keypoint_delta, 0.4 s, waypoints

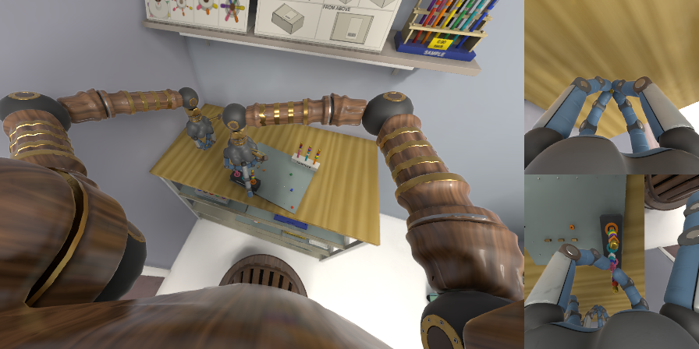R -83 646 445, 0 100 0, -97 0 -25, 13, tips 0 -17 162, 140 0 163, 0 16 162, -134 0 167. L -303 716 648, 0 100 0, 97 0 -22, 8, tips 0 13 178, 14 0 178, -1 -14 178, -15 1 178. Base. Camera 1616, 0 84 54, 100 0 0

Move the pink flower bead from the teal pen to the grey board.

R500502500496500500505500502t500500500i506500495m500500500r488500490 L500500500492500502507500498t500496498i496500498m500506497r503500498 B500500500
